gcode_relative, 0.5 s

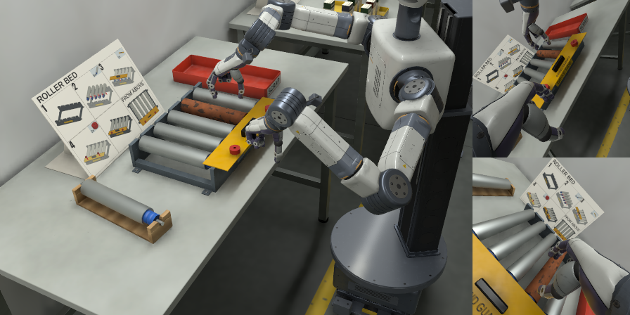R 600 17 175, 0 1 -100, 96 -27 0, 66, tips 15 6 125, 24 86 126, 6 88 125, -10 40 66, -21 39 60. L 509 316 166, 0 0 -100, -48 88 0, 66, tips 15 -6 125, 23 -86 126, 6 -88 125, -10 -40 66, -21 -39 60. Base. Camera 630 1476 1032, -2 -80 -60, -100 7 -5

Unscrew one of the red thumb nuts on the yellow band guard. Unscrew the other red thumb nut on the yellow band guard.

T1 G91 G1 X-30.4 Y-2.4 Z-8.0 A0.0 B-0.1 C-19.2 S43.7
T1 M100 (thumb) -0.1 5.0 0.2
T1 M100 (index) 0.0 -6.3 0.0
T1 M100 (middle) 0.0 -8.5 0.1
T2 G91 G1 X27.9 Y-33.9 Z-8.4 A-0.1 B0.1 C-20.0 S44.0
T2 M100 (thumb) -0.1 -5.0 0.2
T2 M100 (index) 0.1 4.9 0.0
T2 M100 (middle) 0.0 6.7 0.0
